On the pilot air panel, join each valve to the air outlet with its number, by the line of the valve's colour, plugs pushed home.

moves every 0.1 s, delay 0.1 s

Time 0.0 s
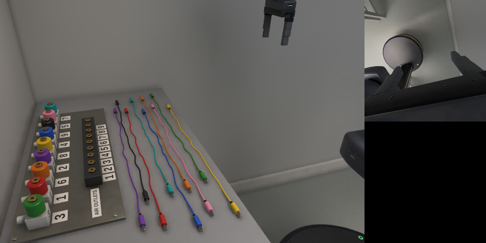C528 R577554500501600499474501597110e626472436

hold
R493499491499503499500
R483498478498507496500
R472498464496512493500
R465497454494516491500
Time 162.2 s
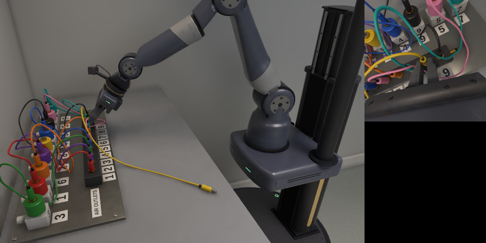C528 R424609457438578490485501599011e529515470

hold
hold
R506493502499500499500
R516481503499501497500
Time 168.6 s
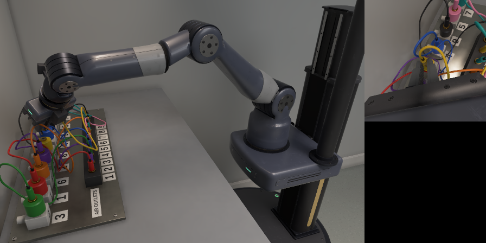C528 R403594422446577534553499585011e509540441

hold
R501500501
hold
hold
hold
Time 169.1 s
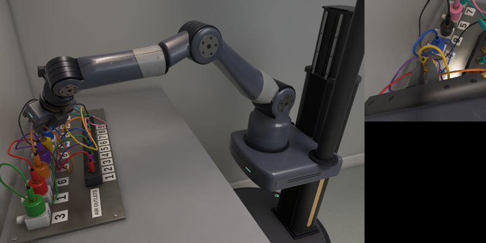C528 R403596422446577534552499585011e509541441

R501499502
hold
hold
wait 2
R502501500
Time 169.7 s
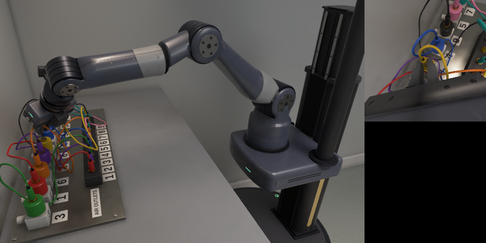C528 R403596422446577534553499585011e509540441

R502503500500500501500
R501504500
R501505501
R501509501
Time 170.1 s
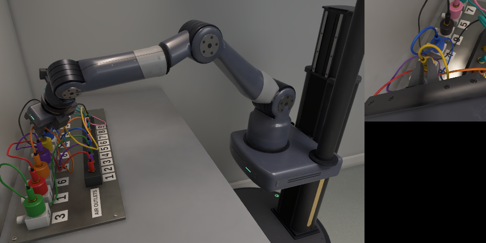C528 R403598422445577534552500585011e510540441

R501512501
R501516500499500499500
R501518500
R501518500
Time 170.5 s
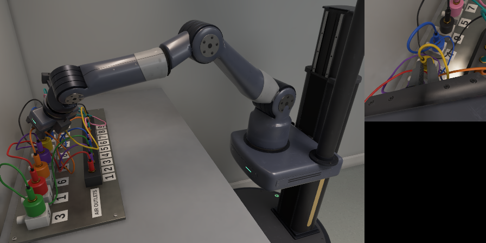C528 R403600422444576534553501585011e509540441

R501513501
R501505501
R501498501
R501497501
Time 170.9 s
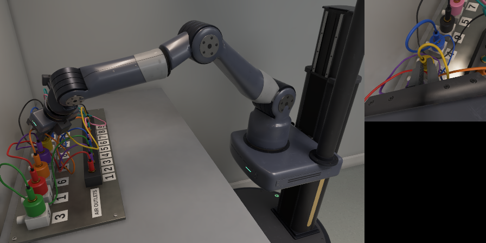C528 R403601422445576534553500585011e509540441

hold
hold
R501497500500500500510
hold
hold
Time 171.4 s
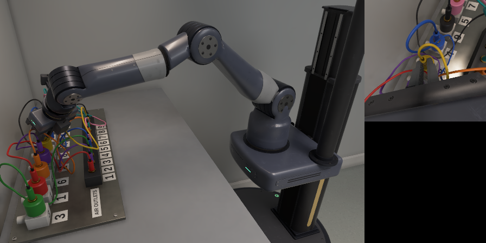C528 R403601422446577534553500585011e509541441

R501499501
R506492498
R515479492
R524466486
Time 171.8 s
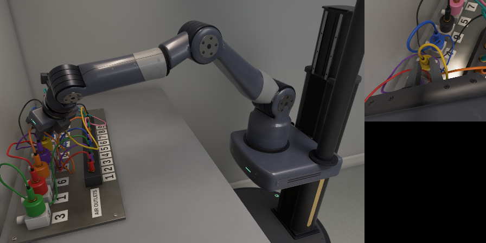C528 R404599421446577534553500585021e510540441

R531457482
R537454485
R544455492
R548463505500498500500
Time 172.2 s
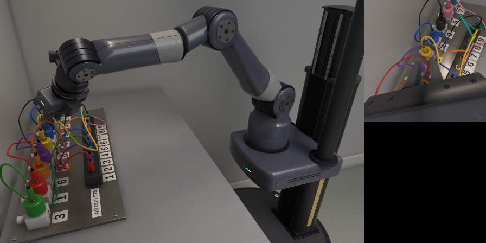C528 R417582414446577534552500585021e520530440

R551472519500495500500
R550480527500488500540
R546487529500478500540
R540492527500472499540
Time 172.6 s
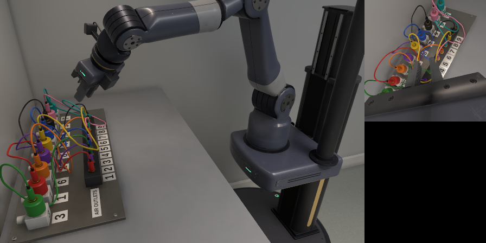C528 R439569421442576528544500590023e542512452

R534494524500471499538
R527496520500474500500
R521497515500479500500
R513498510501486499500
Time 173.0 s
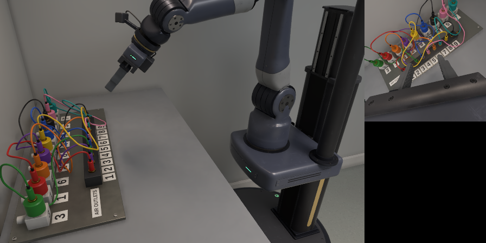C528 R454566431435576501503501600059e564504469

R505499504501494499500
hold
R500500500500500500500
hold
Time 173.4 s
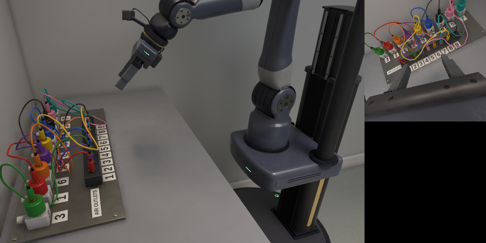C528 R457566433436577493490500599070e569503472

hold
hold
hold
hold
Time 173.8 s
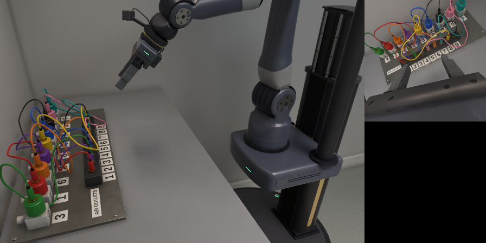C528 R457566433436577494490500599070e569503472

hold
hold
hold
hold
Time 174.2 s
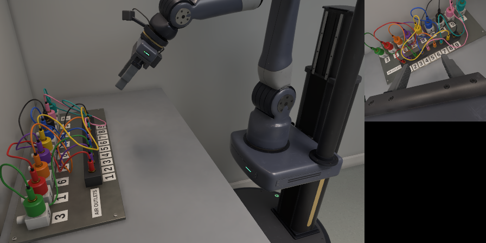C528 R457566433436577494490500599070e569503472

done
